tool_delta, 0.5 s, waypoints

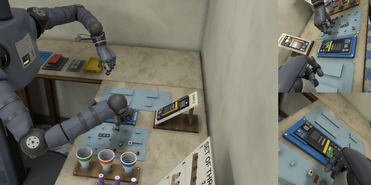R -59 815 971, 0 100 0, 14 0 99, 9, tips 18 30 106, 18 64 108, 7 44 75, -10 40 66, -21 39 60. L -149 723 1265, 0 100 0, -57 0 82, 23, tips 16 -20 107, 17 -73 108, 6 -43 74, -10 -40 66, -22 -39 59. Base. Camera 1644, 2 55 84, 100 -3 0

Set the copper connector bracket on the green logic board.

R504501531500500500500t500500500i500500500m500500500r500500500l500500500 L500500500500500500501t500500500i500500499m500500500r500500500l501500499 B500500500
